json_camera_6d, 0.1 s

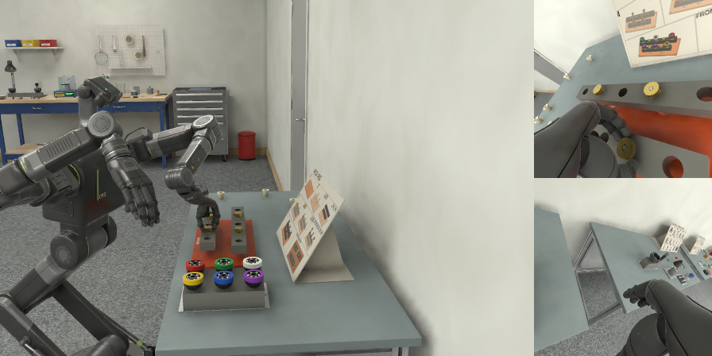R -302 85 1166, 1 96 27, 72 18 -67, 96, tips 15 -12 123, 21 106 124, 4 106 125, -13 107 122, -28 104 102. L -208 172 1716, 1 97 25, -65 20 -73, 33, tips 15 -23 124, 24 -70 125, 7 -71 126, -10 -40 66, -21 -39 59. Base. Camera 706, -1 -97 -26
{"right": {"position": [-0.302, 0.085, 1.166], "rotation": [0.698, -0.195, 0.689, 0.716, 0.182, -0.674], "gripper": 0.096, "thumb": [0.015, -0.012, 0.123], "index": [0.021, 0.106, 0.124], "middle": [0.004, 0.106, 0.125], "ring": [-0.013, 0.107, 0.122], "little": [-0.028, 0.104, 0.102]}, "left": {"position": [-0.208, 0.172, 1.716], "rotation": [0.761, 0.156, -0.630, -0.649, 0.200, -0.734], "gripper": 0.033, "thumb": [0.015, -0.023, 0.124], "index": [0.024, -0.070, 0.125], "middle": [0.007, -0.071, 0.126], "ring": [-0.010, -0.040, 0.066], "little": [-0.021, -0.039, 0.059]}, "base": [0.000, 0.000, 0.000]}

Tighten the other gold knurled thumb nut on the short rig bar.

{"right": {"position": [-0.302, 0.085, 1.166], "rotation": [0.698, -0.193, 0.689, 0.716, 0.182, -0.674], "gripper": 0.096, "thumb": [0.015, -0.012, 0.123], "index": [0.021, 0.106, 0.124], "middle": [0.004, 0.106, 0.125], "ring": [-0.013, 0.107, 0.122], "little": [-0.028, 0.104, 0.102]}, "left": {"position": [-0.208, 0.171, 1.717], "rotation": [0.919, 0.101, -0.381, -0.394, 0.245, -0.886], "gripper": 0.015, "thumb": [0.015, -0.033, 0.124], "index": [0.024, -0.060, 0.126], "middle": [0.007, -0.061, 0.125], "ring": [-0.010, -0.040, 0.066], "little": [-0.021, -0.040, 0.059]}, "base": [0.000, 0.000, 0.000]}
